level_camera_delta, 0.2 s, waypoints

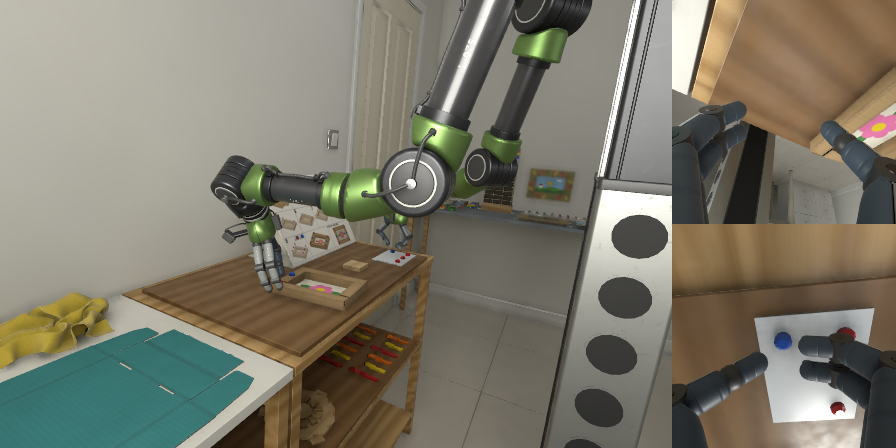R 235 374 1362, 0 100 0, 86 0 -51, 24, tips 0 -22 129, 12 20 130, -12 20 131. L -112 301 788, 31 95 -1, 4 0 100, 66, tips 0 42 146, 12 -41 147, -12 -41 147. Base. Camera 1195, 1 22 98, 100 -6 0

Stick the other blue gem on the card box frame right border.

R498511502500500500501t500500500i500500500m500500500 L500500500500500500501t500500500i500499500m500500500 B500500500
